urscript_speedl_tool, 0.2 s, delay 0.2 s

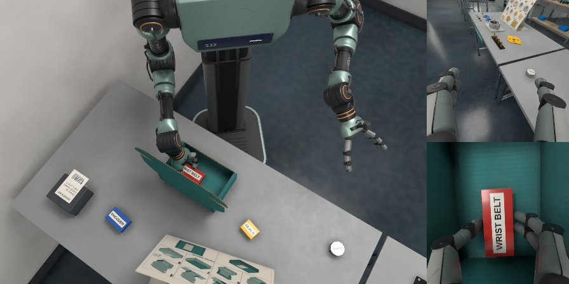R -139 1365 442, 23 96 -16, -55 0 -84, 55, tips 0 -37 145, 12 36 147, -12 36 147. L 479 1159 422, 44 50 -75, -85 -5 -53, 126, tips 0 75 145, 12 -74 147, -12 -74 147. Base. Camera 1390, -3 92 38, 100 3 0

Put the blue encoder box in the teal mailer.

speedl(in_tool([0.013, 0.003, -0.045, 0.00, 0.00, 0.00]), a=5) # right
rq_move(136) # right
set_thumb([0.000, 0.000, 0.000]) # right
set_index([0.000, 0.000, 0.000]) # right
set_middle([0.000, 0.000, 0.000]) # right
speedl(in_tool([0.000, 0.000, 0.000, 0.00, 0.00, 0.00]), a=5) # left
rq_move(0) # left
set_thumb([0.000, 0.000, 0.000]) # left
set_index([0.000, 0.000, 0.000]) # left
set_middle([0.000, 0.000, 0.000]) # left
set_base([0.000, 0.000, 0.00])
